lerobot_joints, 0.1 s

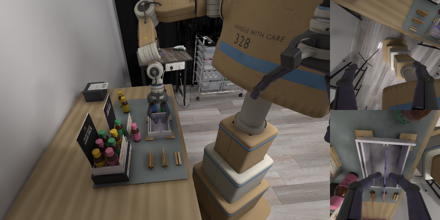R joints 84 43 -122 110 -40 -15 -8, 338 -227 65, 11 25 -96, -92 38 -1, 15, tips 0 -16 146, 0 16 147. L joints 137 31 -96 137 -70 40 -68, 242 191 376, 0 0 -100, 0 -100 0, 126, tips 0 75 146, 0 -74 147. Torso joints 646. Base. Camera 564 300 591, -34 -70 -63, -88 47 -4
{"right_j1.pos": 84.3, "right_j2.pos": 42.8, "right_j3.pos": -122.5, "right_j4.pos": 110.4, "right_j5.pos": -40.4, "right_j6.pos": -15.1, "right_j7.pos": -8.1, "right_grip.pos": 12, "right_thumb_x.pos": 0.0, "right_thumb_y.pos": -15.8, "right_thumb_z.pos": 146.0, "right_index_x.pos": 0.0, "right_index_y.pos": 16.1, "right_index_z.pos": 146.9, "left_j1.pos": 136.7, "left_j2.pos": 30.9, "left_j3.pos": -96.0, "left_j4.pos": 137.5, "left_j5.pos": -70.5, "left_j6.pos": 39.9, "left_j7.pos": -68.5, "left_grip.pos": 100, "left_thumb_x.pos": 0.0, "left_thumb_y.pos": 74.6, "left_thumb_z.pos": 146.0, "left_index_x.pos": 0.0, "left_index_y.pos": -74.0, "left_index_z.pos": 146.6, "t1.pos": 645.5, "forward.pos": 0.0, "left.pos": 0.0, "turn_left.pos": 0.0}

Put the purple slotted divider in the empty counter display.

{"right_j1.pos": 84.2, "right_j2.pos": 42.8, "right_j3.pos": -122.5, "right_j4.pos": 110.5, "right_j5.pos": -40.3, "right_j6.pos": -15.2, "right_j7.pos": -8.1, "right_grip.pos": 4, "right_thumb_x.pos": 0.0, "right_thumb_y.pos": -10.8, "right_thumb_z.pos": 146.0, "right_index_x.pos": 0.0, "right_index_y.pos": 10.1, "right_index_z.pos": 147.0, "left_j1.pos": 136.7, "left_j2.pos": 30.9, "left_j3.pos": -96.1, "left_j4.pos": 137.5, "left_j5.pos": -70.5, "left_j6.pos": 39.9, "left_j7.pos": -68.5, "left_grip.pos": 100, "left_thumb_x.pos": 0.0, "left_thumb_y.pos": 74.6, "left_thumb_z.pos": 146.0, "left_index_x.pos": 0.0, "left_index_y.pos": -74.0, "left_index_z.pos": 146.6, "t1.pos": 645.5, "forward.pos": 0.0, "left.pos": 0.0, "turn_left.pos": 0.0}
